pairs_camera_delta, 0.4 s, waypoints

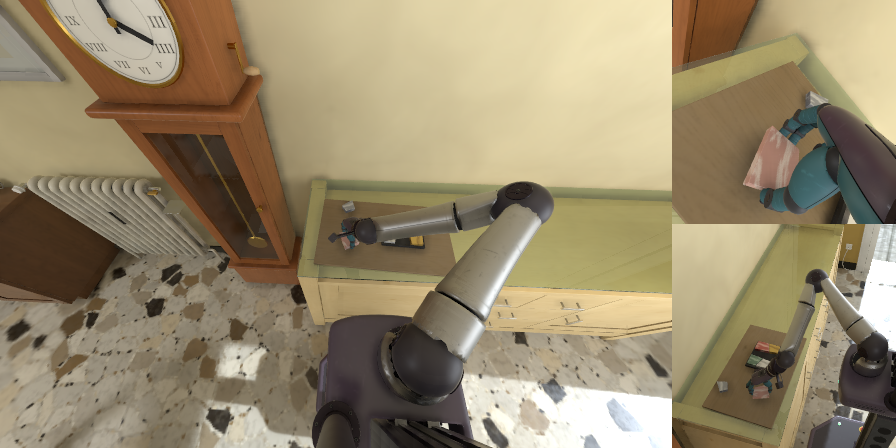R 51 55 889, 0 58 81, -26 -78 56, 62, tips 15 7 124, 23 85 126, 6 83 125, -10 40 59, -21 40 53. Base. Camera 820, 0 -58 -82

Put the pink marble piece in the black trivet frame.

position x=+93 y=-18 z=-7 rotation rx=+0.0 ry=+7.1 rz=+9.9 grip=-15 thumb thumb_x=+1 thumb_y=+15 thumb_z=-1 index index_x=+0 index_y=-8 index_z=+0 middle middle_x=+0 middle_y=-7 middle_z=-1 ring ring_x=+0 ring_y=+2 ring_z=-4 little little_x=+0 little_y=+1 little_z=-1 | base forward=+0 left=+0 turn_left=+0.0
